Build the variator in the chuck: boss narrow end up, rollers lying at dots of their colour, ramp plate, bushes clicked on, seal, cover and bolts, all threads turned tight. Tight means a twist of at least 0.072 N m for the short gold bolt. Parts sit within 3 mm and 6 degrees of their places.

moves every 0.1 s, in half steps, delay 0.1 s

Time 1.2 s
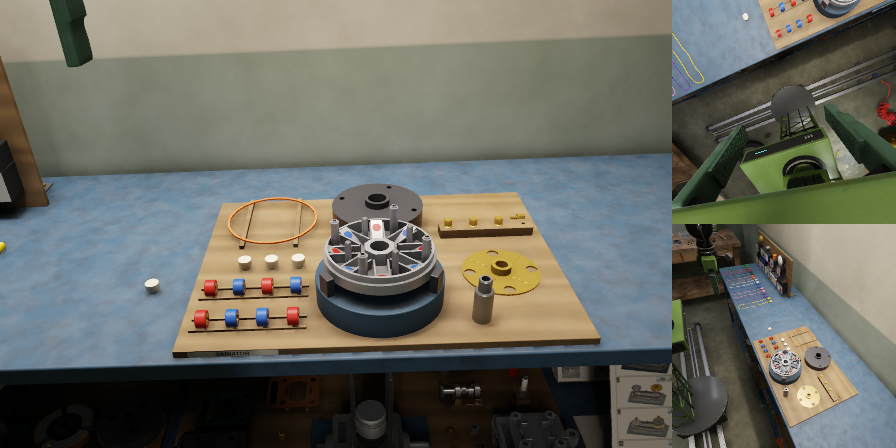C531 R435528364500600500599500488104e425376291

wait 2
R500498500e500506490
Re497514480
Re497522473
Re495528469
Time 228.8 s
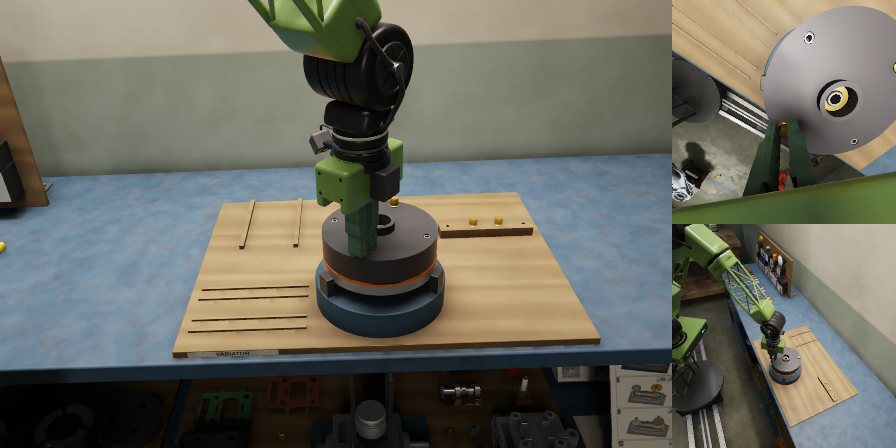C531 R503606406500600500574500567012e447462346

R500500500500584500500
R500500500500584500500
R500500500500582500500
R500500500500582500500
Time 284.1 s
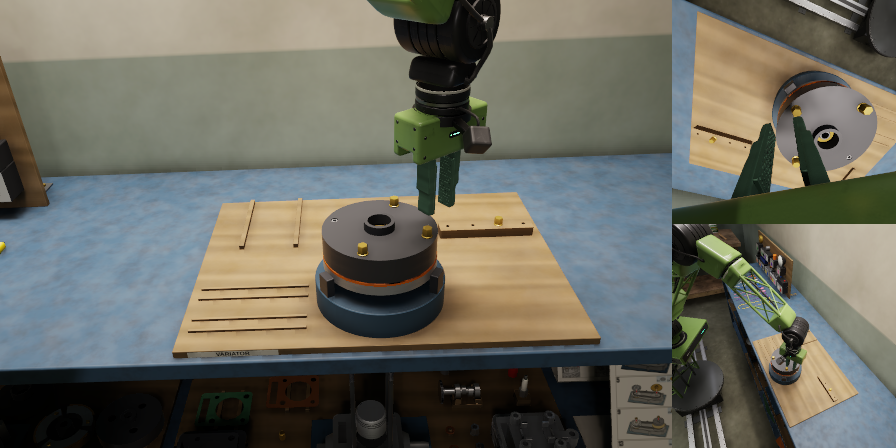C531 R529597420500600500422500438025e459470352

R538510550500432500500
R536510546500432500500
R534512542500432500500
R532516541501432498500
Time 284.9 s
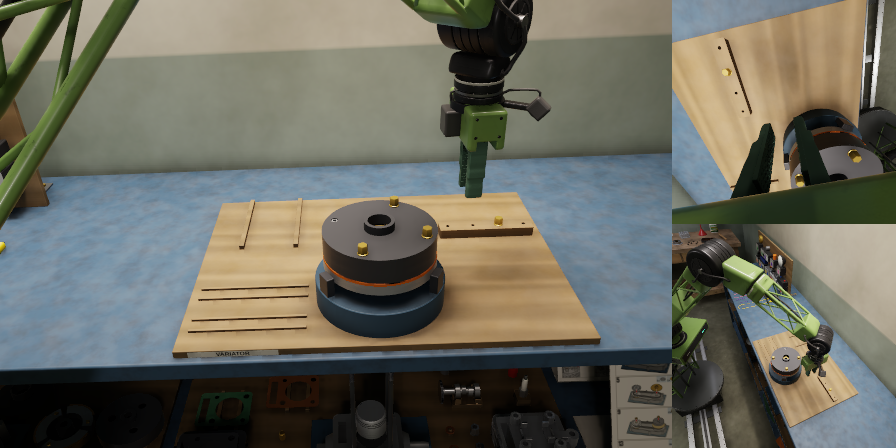C531 R544603439500600500513500401025e470486365

R529518535502432501500
R530522537500432500500
R529524538500432500500
R529526538501430498500
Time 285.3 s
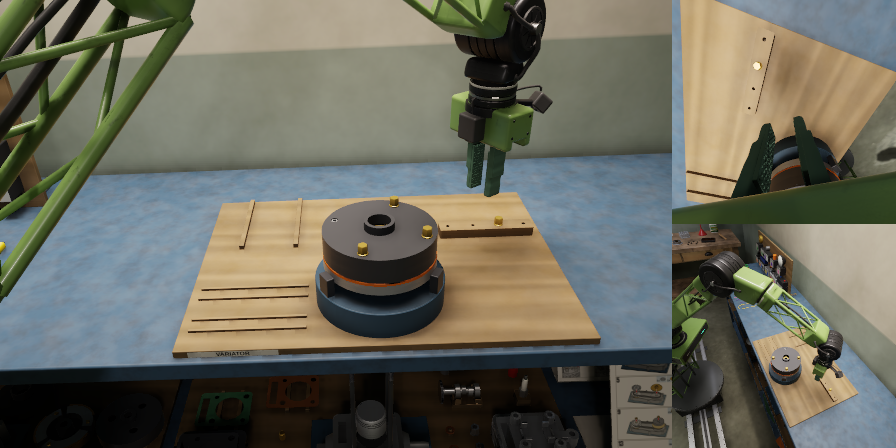C531 R550607447500600500559500420025e476494371

R530528537501430498500
R531530539500432500500
R532538541500432500500
R530542537500434500500
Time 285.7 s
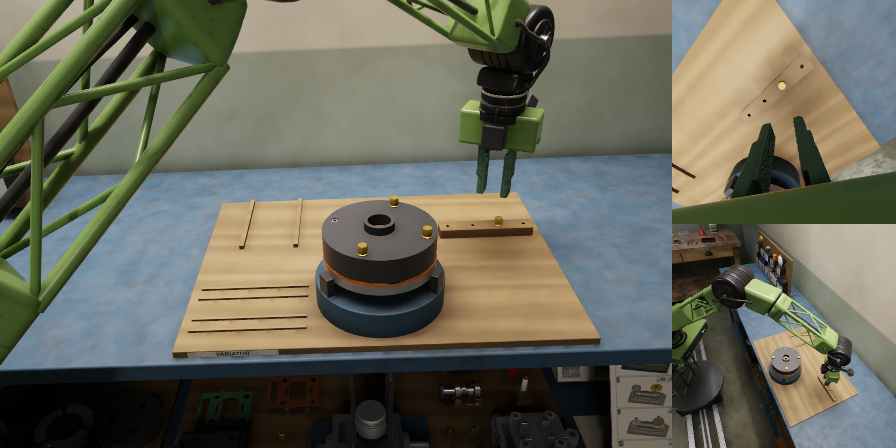C531 R557613455500600500591500459025e481505378

R525546530500440500500
R518546523501456498500
R509536511501474498500
R502520504500488500500
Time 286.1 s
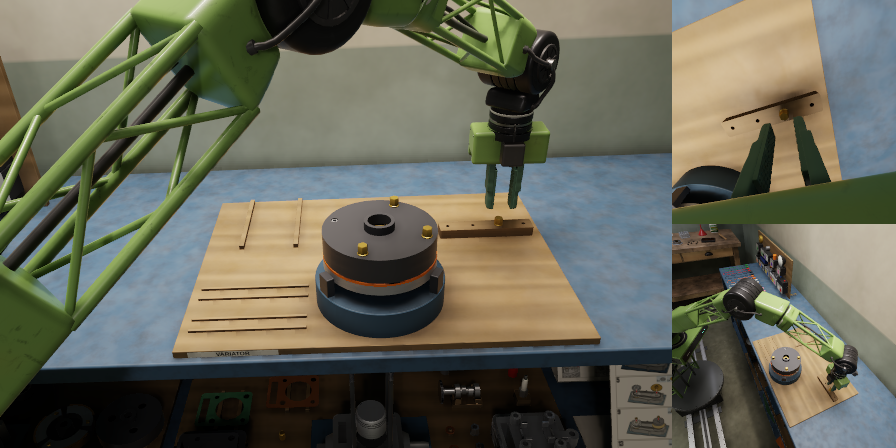C531 R562623461500600500600500497025e486516384

R500510500
R500504500
hold
hold
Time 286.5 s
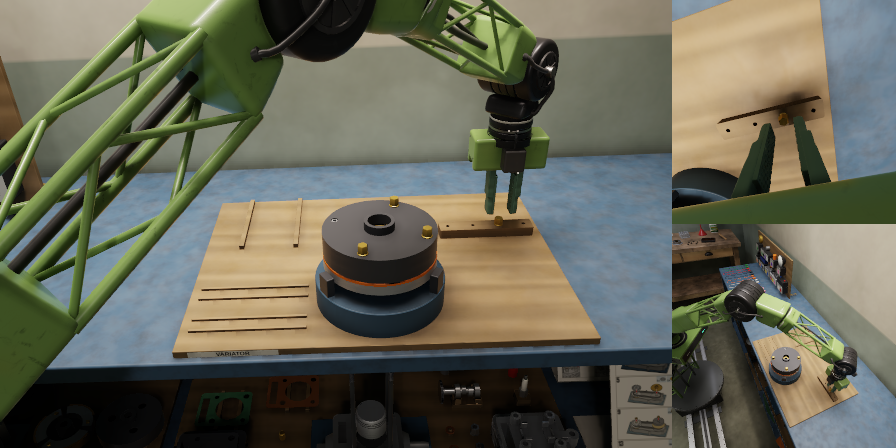C531 R562625461500600500600500500025e487518384

hold
hold
R500512500
R499524502500502500496
R499528502
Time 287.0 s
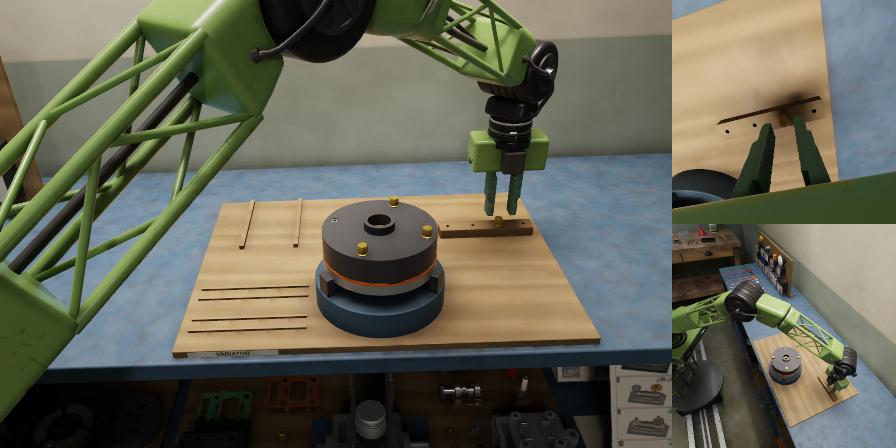C531 R562626461500600500600500500025e487518385

R500524500
R500514500
hold
R500500500
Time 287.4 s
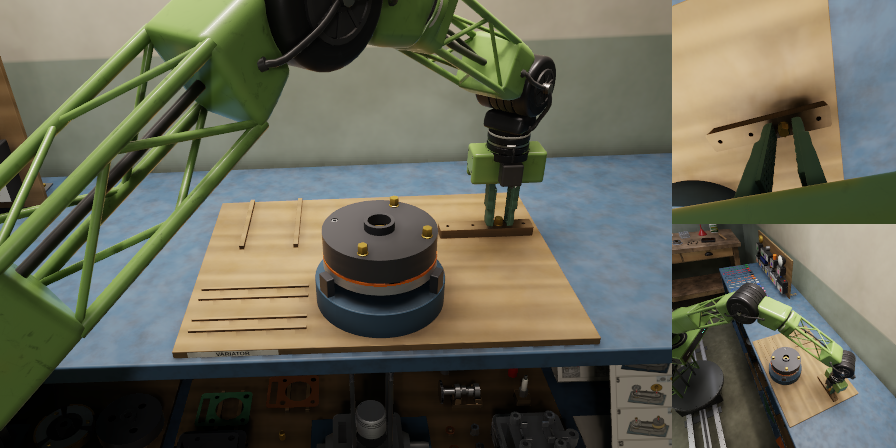C531 R562631461500600499600500499021e488521386

R502500501500500500479
hold
R500500500
hold
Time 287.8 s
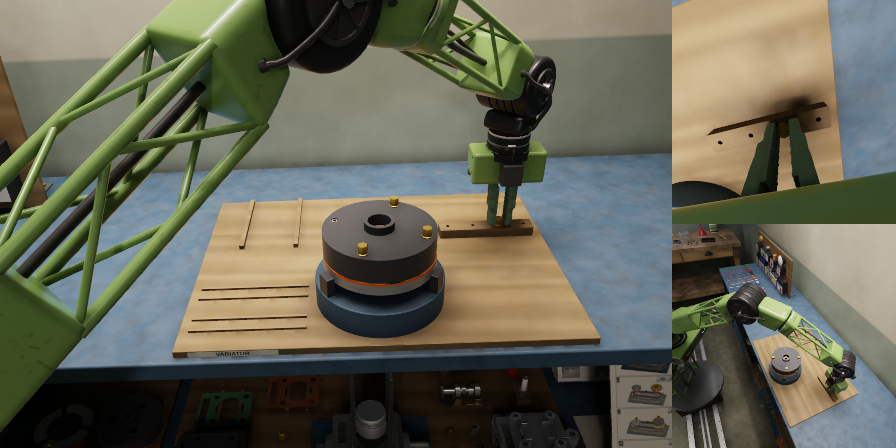C531 R562631461500600500600500499011e488521386

hold
hold
hold
hold
R500484500
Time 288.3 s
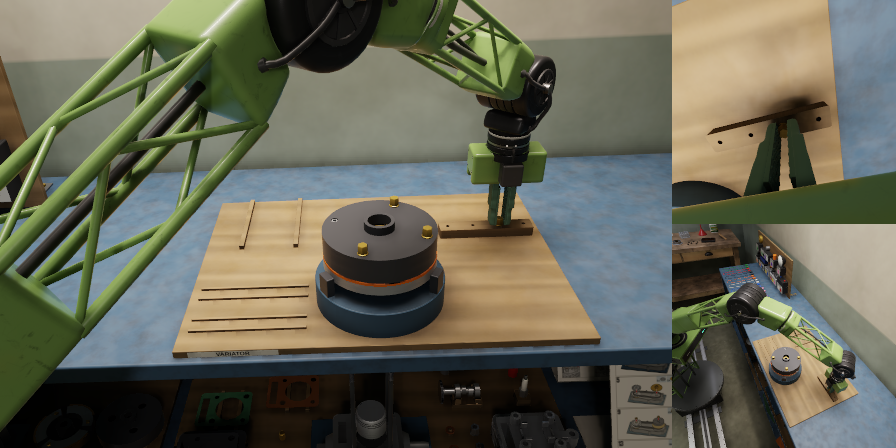C531 R562631461500600500600500499011e488521386

R497466498500496500500
R480444490501478498500
R461432482500458500500
R445430473500444500500
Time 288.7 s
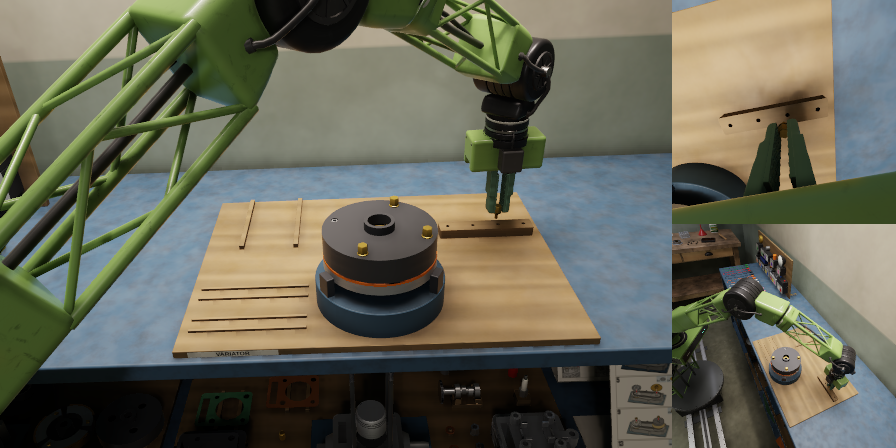C531 R559622460500600500599500510011e486516384

R437440467499436502500
R433450467499434502500
R434458468499434502500
R437464467499434502500
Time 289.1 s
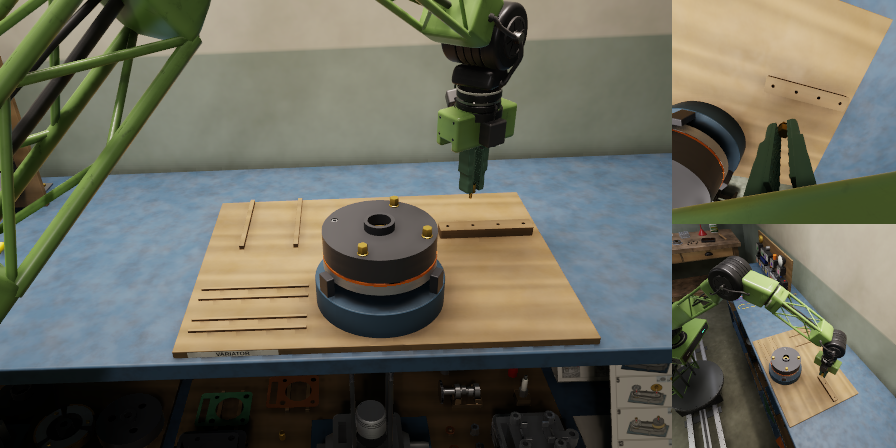C531 R546610453500600500584500554011e476499377

R439466469500434500500
R438468470500434500500
R438470470499434502500
R439474469499434502500
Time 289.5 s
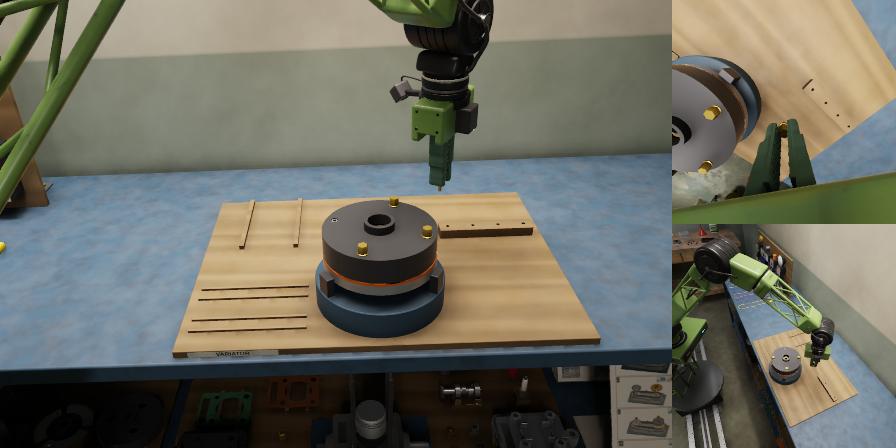C531 R531602446500600500543500591011e463484369

R437474467500434500500
R434476468500434500500
R433476467500434500500
R430480464499434502500
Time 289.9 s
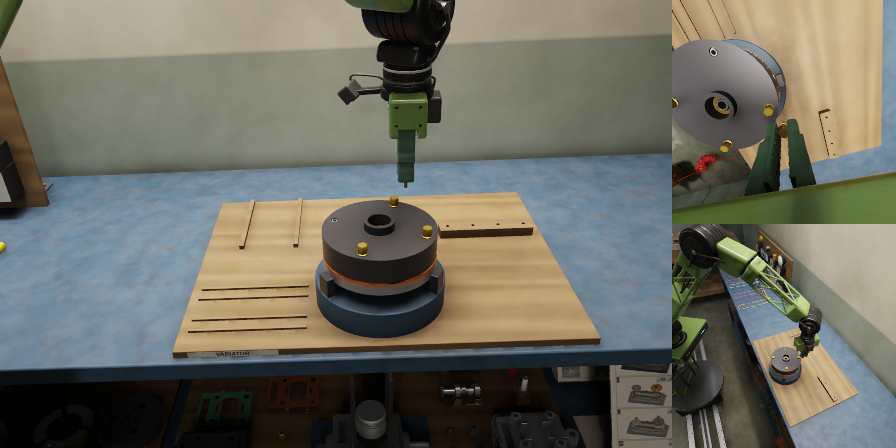C531 R517597439501600500494500600011e453473362

R426480462499434502500
R422488461500436500500
R420496460500440500500
R434514468499452502500
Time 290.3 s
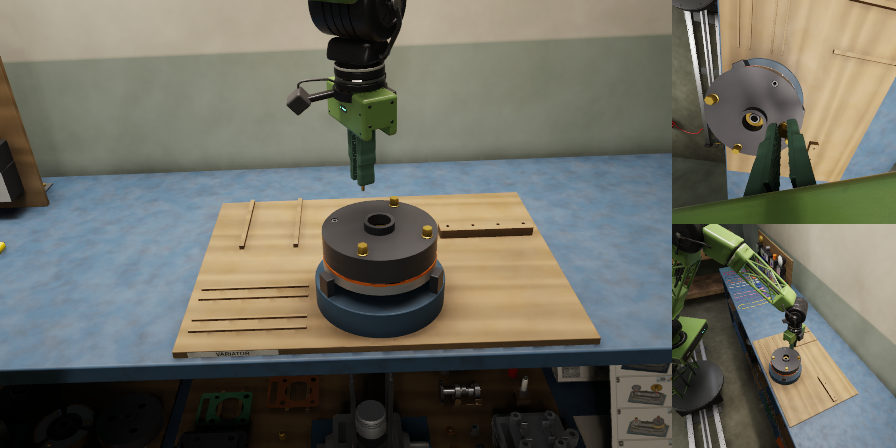C531 R502594431501600501454500589011e445466357

R459530478499468502500
R481536492499484502500
R492528497500494500500
R500518500
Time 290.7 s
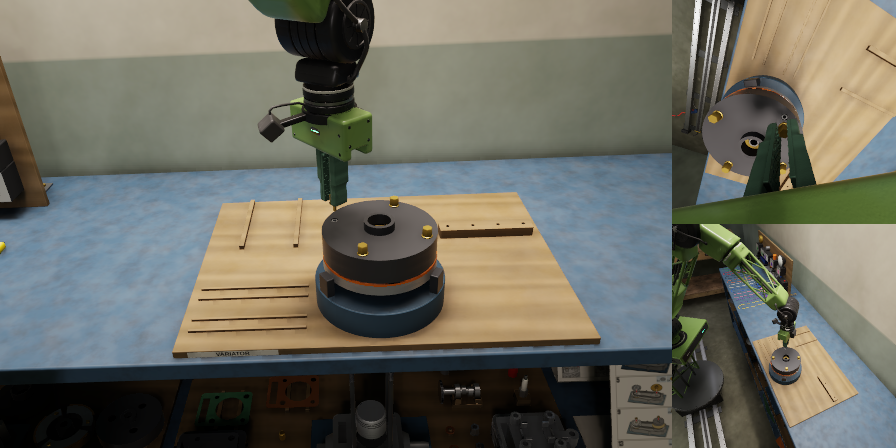C531 R494600427500600500437500577011e441464355

hold
hold
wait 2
R500504500
R500508500
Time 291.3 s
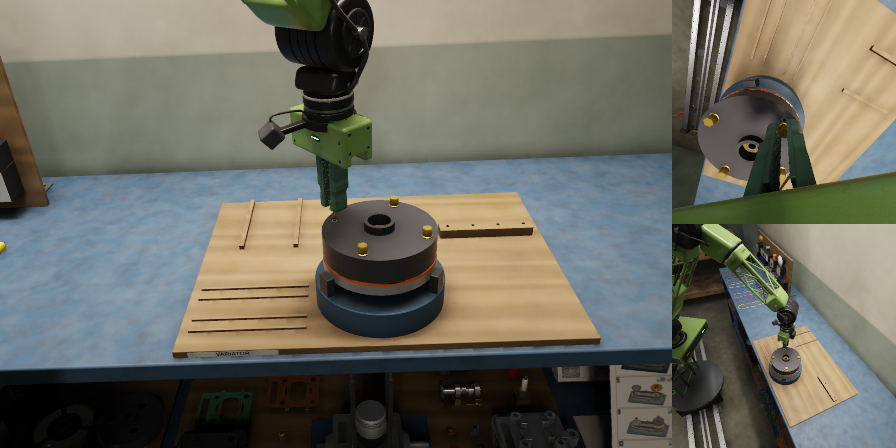C531 R494602427500600500436500577011e441464356

R500512500
R498512499
R499512502
R500510500
